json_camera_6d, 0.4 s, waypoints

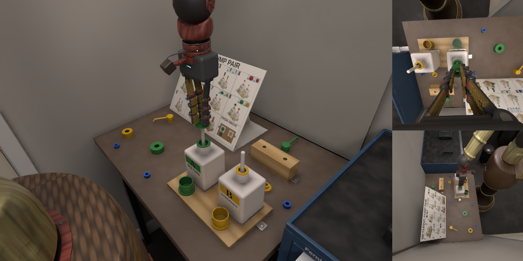R 16 -36 671, 8 80 59, -62 -42 66, 16. Base. Camera 610, -8 -80 -59
{"arm": {"position": [0.016, -0.036, 0.671], "rotation": [-0.779, 0.416, -0.468, -0.622, -0.425, 0.658], "gripper": 0.016}, "base": [0.000, 0.000, 0.000]}

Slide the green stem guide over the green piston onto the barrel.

{"arm": {"position": [0.016, -0.028, 0.676], "rotation": [-0.779, 0.418, -0.467, -0.622, -0.425, 0.657], "gripper": 0.010}, "base": [0.000, 0.000, 0.000]}
